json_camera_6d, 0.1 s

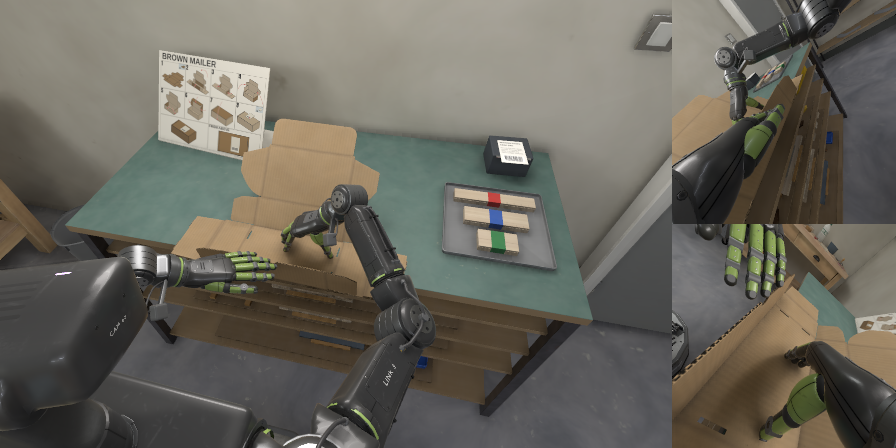R -73 70 956, 1 67 74, -97 -17 17, 96, tips 15 -12 123, 21 106 124, 3 108 125, -13 107 121, -28 104 102. L -230 163 835, 22 60 77, -90 43 -8, 29, tips 56 -104 74, 27 -141 100, 3 -153 102, -16 -144 97, -40 -123 84. Base. Camera 1564, -2 -68 -73
{"right": {"position": [-0.073, 0.070, 0.956], "rotation": [-0.241, 0.723, -0.647, -0.970, -0.170, 0.172], "gripper": 0.096, "thumb": [0.015, -0.012, 0.123], "index": [0.021, 0.106, 0.124], "middle": [0.003, 0.108, 0.125], "ring": [-0.013, 0.107, 0.121], "little": [-0.028, 0.104, 0.102]}, "left": {"position": [-0.230, 0.163, 0.835], "rotation": [0.375, 0.676, -0.635, -0.901, 0.427, -0.078], "gripper": 0.029, "thumb": [0.056, -0.104, 0.074], "index": [0.027, -0.141, 0.100], "middle": [0.003, -0.153, 0.102], "ring": [-0.016, -0.144, 0.097], "little": [-0.040, -0.123, 0.084]}, "base": [0.000, 0.000, 0.000]}

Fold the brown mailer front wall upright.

{"right": {"position": [-0.071, 0.083, 0.967], "rotation": [-0.245, 0.707, -0.664, -0.967, -0.127, 0.221], "gripper": 0.096, "thumb": [0.015, -0.012, 0.123], "index": [0.021, 0.106, 0.124], "middle": [0.003, 0.103, 0.129], "ring": [-0.013, 0.106, 0.122], "little": [-0.028, 0.105, 0.102]}, "left": {"position": [-0.257, 0.137, 0.815], "rotation": [0.318, 0.687, -0.653, -0.933, 0.350, -0.086], "gripper": 0.029, "thumb": [0.056, -0.104, 0.074], "index": [0.027, -0.143, 0.097], "middle": [0.003, -0.153, 0.102], "ring": [-0.018, -0.144, 0.099], "little": [-0.040, -0.122, 0.085]}, "base": [0.000, 0.000, 0.000]}
